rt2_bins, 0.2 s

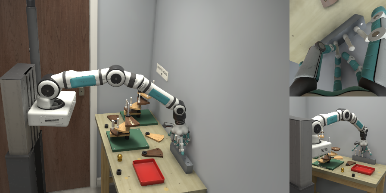R 820 20 97, 18 6 -98, 96 20 19, 24, tips 0 -20 146, 106 -34 135, 12 16 146, -12 16 146, -103 -34 137. Base. Camera 409 -1472 1017, 10 92 -38, 99 -8 7

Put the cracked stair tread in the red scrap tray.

0 126 128 149 128 128 124 209 128 125 128 130 127 127 130 130 128 127 130 128 127 127 127 128 128 128
